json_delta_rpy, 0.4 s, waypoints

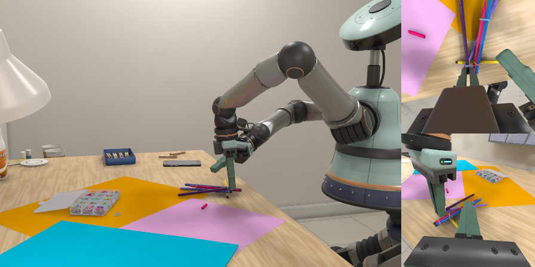R 420 321 68, 24 90 -36, 96 -26 -2, 0. L 349 348 34, -10 -6 -99, 56 -83 0, 6. Camera -229 1531 417, 49 -85 -17, -87 -50 0

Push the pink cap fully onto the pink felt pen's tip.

{"left": {"position": {"x": -3.8, "y": -1.2, "z": 0.1}, "rotation": {"roll": 0.0, "pitch": 0.0, "yaw": 1.4}, "grip": 0.00}}
